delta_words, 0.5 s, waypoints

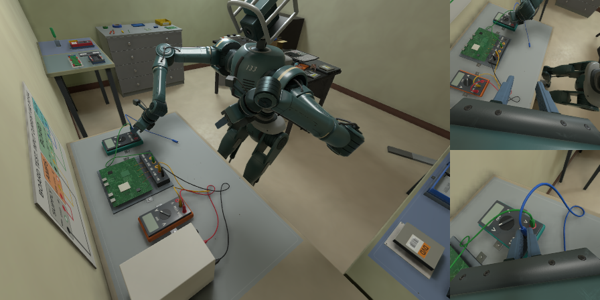R -410 642 844, -70 70 12, 17 0 99, 10. L 24 392 587, -47 76 46, 71 1 71, 46. Base. Camera 709, 4 66 75, 100 -6 0

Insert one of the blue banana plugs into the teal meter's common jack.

R down 20 close 10 L right 0 B500500500
